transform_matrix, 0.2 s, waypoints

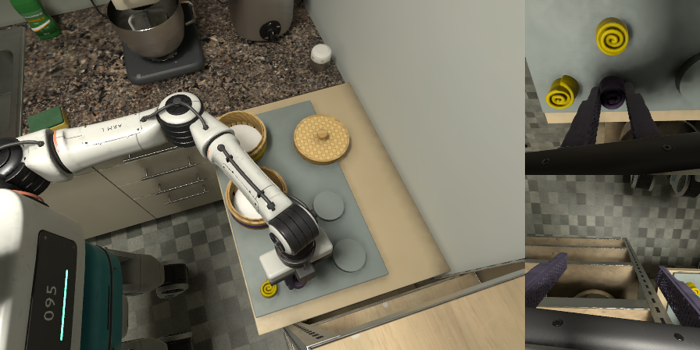R 358 -256 199, 0 0 -100, 0 100 0, 128. L 528 -10 34, 6 -20 -98, 97 26 0, 33. Camera 459 -70 754, 4 41 -91, 98 -18 -3
right matrix: -1.000 0.000 0.000 0.358 0.000 1.000 0.000 -0.256 0.000 0.000 -1.000 0.199; gripper: 0.128
left matrix: -0.251 0.966 0.056 0.528 0.946 0.258 -0.197 -0.010 -0.205 0.004 -0.979 0.034; gripper: 0.033

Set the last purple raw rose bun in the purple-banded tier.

left matrix: -0.252 0.966 0.056 0.527 0.946 0.258 -0.197 -0.009 -0.205 0.003 -0.979 0.050
